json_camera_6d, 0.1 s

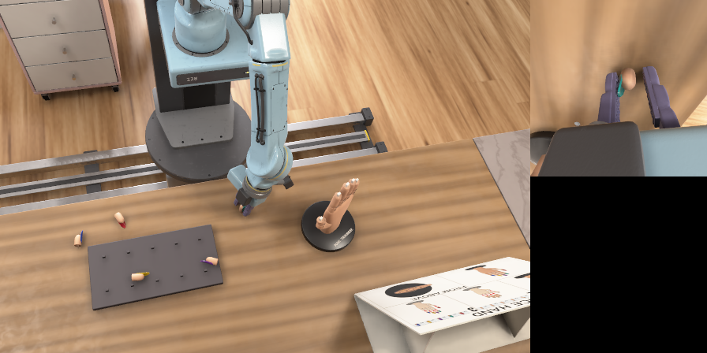R -48 82 1232, -30 62 73, -62 -71 34, 25. Base. Camera 1129, 10 -49 -87
{"arm": {"position": [-0.048, 0.082, 1.232], "rotation": [-0.724, 0.350, -0.594, -0.621, -0.705, 0.342], "gripper": 0.025}, "base": [0.000, 0.000, 0.000]}

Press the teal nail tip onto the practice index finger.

{"arm": {"position": [-0.048, 0.083, 1.232], "rotation": [-0.724, 0.351, -0.594, -0.622, -0.705, 0.342], "gripper": 0.025}, "base": [0.000, 0.000, 0.000]}
